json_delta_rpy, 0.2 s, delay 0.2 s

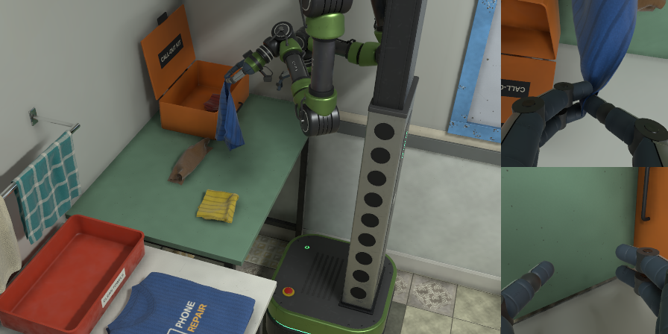R 302 -255 132, 47 0 -88, 88 0 47, 60, tips 0 -39 145, 12 38 147, -12 38 147. L 421 65 331, 75 4 -66, -7 100 -2, 0, tips 0 5 142, 12 -1 145, -12 -5 143. Base. Camera -290 1824 1401, 27 -75 -60, -94 -34 1

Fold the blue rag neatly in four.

{"right": {"grip": 0.47}, "left": {"position": {"x": 0.9, "y": -0.1, "z": 0.8}}}
